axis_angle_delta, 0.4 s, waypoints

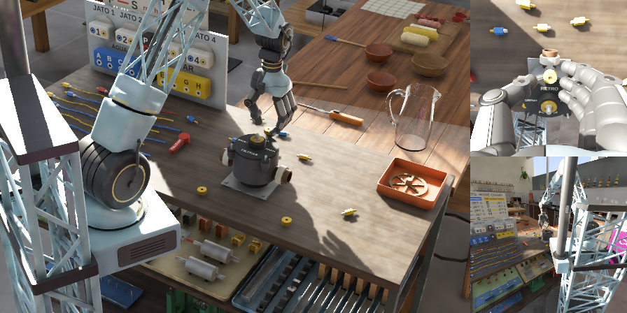R 643 257 988, 0 -1 -100, 50 -87 1, 39, tips 0 -32 176, 30 30 178, 0 30 178, -30 32 178. Base. Camera -321 -1158 2010, 43 71 -56, 87 -50 4

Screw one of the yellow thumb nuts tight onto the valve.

position: -0.1 -0.2 0.1; rotation: 0.00 0.01 1.00 46.0; gripper: 3.9; thumb: 0.0 0.0 0.0; index: 0.0 -0.1 0.0; middle: 0.0 0.0 0.0; ring: 0.0 -0.1 0.0
base: 0.0 0.0 0.0
